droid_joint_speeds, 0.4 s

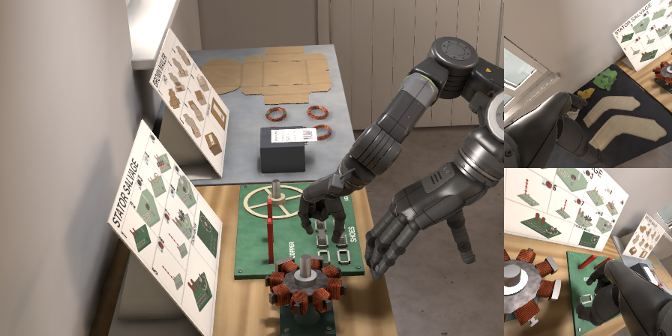R joints 129 31 -114 95 -105 84 -79, 613 -185 115, 0 0 -100, 79 -61 0, 26, tips 15 19 124, 15 76 125, 6 44 74, -10 40 66, -21 40 59. L joints 136 51 -76 91 -93 101 -141, 528 283 360, -1 0 -100, -100 0 1, 96, tips 15 12 123, 21 -106 124, 4 -106 125, -13 -107 122, -28 -104 102. Torso joints 140. Base. Camera 723 1145 939, 1 -89 -45, -100 1 -5

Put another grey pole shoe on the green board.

[-0.10, -0.09, 0.11, -0.12, -0.04, -0.38, -0.60, 0.73, 0.000, 0.000, 0.000, 0.000, 0.000, 0.000, 0.000, 0.000, 0.000, 0.000, 0.000, 0.000, 0.001, -0.002, 0.004, 0.00, 0.00, 0.00, 0.00, 0.00, 0.00, 0.00, 0.00, 0.000, 0.000, 0.000, 0.000, 0.000, 0.000, 0.000, 0.000, 0.000, 0.000, 0.000, 0.000, 0.000, 0.000, 0.000, 0.000, 0.000, 0.000, 0.000]
